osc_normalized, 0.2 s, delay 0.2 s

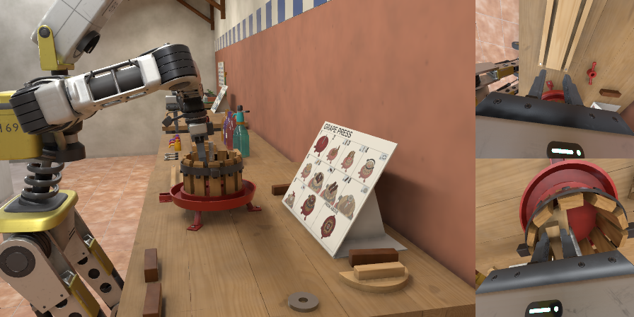R 402 44 175, 11 0 -99, -1 100 0, 23. L 349 361 233, 0 0 -100, 100 2 0, 34. Base. Camera 349 -1135 445, 13 97 -22, 99 -14 -3

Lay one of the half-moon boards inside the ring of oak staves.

[0.003, 0.000, -0.102, 0.000, 0.000, 0.000, 0.75, 0.000, 0.000, 0.000, 0.000, 0.000, 0.000, 0.39, 0.000, 0.000, 0.000]
